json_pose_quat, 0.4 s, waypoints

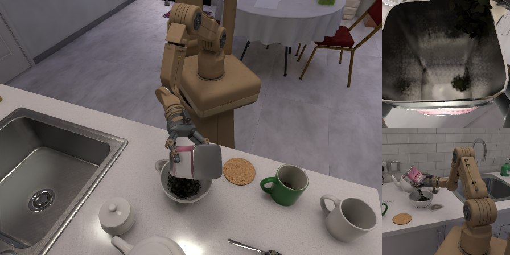R 481 -264 176, 99 -8 -10, 3 91 -42, 67, tips 0 -44 122, 10 38 123, -10 38 123. Camera 787 -390 627, -64 26 -73, 40 92 -2
{"arm": {"position": [0.481, -0.264, 0.176], "rotation": [0.648, -0.132, 0.730, -0.171], "gripper": 0.067, "thumb": [0.000, -0.044, 0.122], "index": [0.010, 0.038, 0.123], "middle": [-0.010, 0.038, 0.123]}}

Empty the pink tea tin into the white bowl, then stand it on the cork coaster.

{"arm": {"position": [0.480, -0.267, 0.178], "rotation": [0.657, -0.118, 0.727, -0.163], "gripper": 0.053, "thumb": [0.000, -0.016, 0.119], "index": [0.010, 0.014, 0.119], "middle": [-0.010, 0.014, 0.119]}}
